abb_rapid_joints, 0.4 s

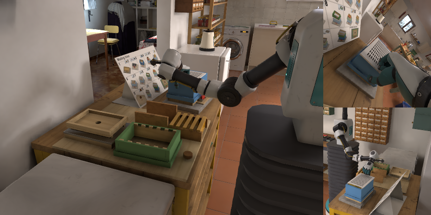R joints 35 18 68 -37 -98 71, 494 -511 148, -12 -23 -97, 1 -97 23, 2, tips 28 25 125, 21 44 70, 5 38 67, -9 35 63, -22 37 54. Torso joints 434. Base. Camera 171 672 572, 31 -85 -42, -94 -34 1
MoveAbsJ [35.3,17.6,67.6,-37.0,-98.2,70.8], vmax, fine, tool0;
g_MoveTo 1.7;
Set_thumb [28.4,24.5,124.9];
Set_index [21.0,44.3,70.3];
Set_middle [5.4,38.2,66.7];
Set_ring [-9.1,34.9,63.0];
Set_little [-21.6,37.0,54.2];
Set_torso [433.9];
Set_base [0.0,0.0,0.0];

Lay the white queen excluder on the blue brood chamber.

MoveAbsJ [35.9,20.4,69.7,-34.8,-99.7,68.2], vmax, fine, tool0;
g_MoveTo 2.1;
Set_thumb [27.9,24.2,124.5];
Set_index [21.0,44.4,70.3];
Set_middle [6.0,38.2,67.0];
Set_ring [-9.1,34.9,63.1];
Set_little [-21.5,37.0,54.2];
Set_base [0.0,-0.2,0.0];
